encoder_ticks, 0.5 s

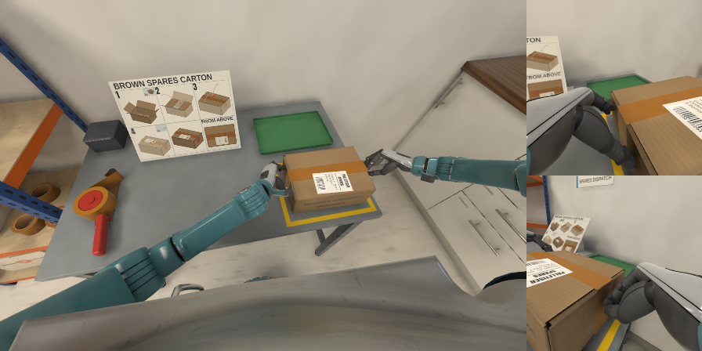R joints 63 62 -115 52 23 52 90, 456 -426 78, 4 62 -79, 95 22 22, 0, tips 12 36 124, 21 44 123, 5 49 125. L joints 29 3 -64 83 -11 -45 92, 452 -134 79, 12 -62 -78, -99 -7 -10, 89, tips 11 4 125, 19 -100 126, 4 -100 126. Torso joints 380. Base. Head -8 57. Camera 115 -10 644, 54 -8 -84, -14 -99 0
2761,2752,745,2637,2312,2638,3072,0,12,36,124,21,44,123,5,49,125,2377,2087,1320,2995,1922,1538,3096,89,11,4,125,19,-100,126,4,-100,126,380,0,0,2048,1958,2692

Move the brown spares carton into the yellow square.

2750,2741,749,2625,2321,2645,3068,0,13,39,123,23,53,125,5,49,124,2373,2083,1319,2983,1910,1555,3103,82,15,0,126,21,-96,127,4,-99,126,380,0,0,2048,1959,2692
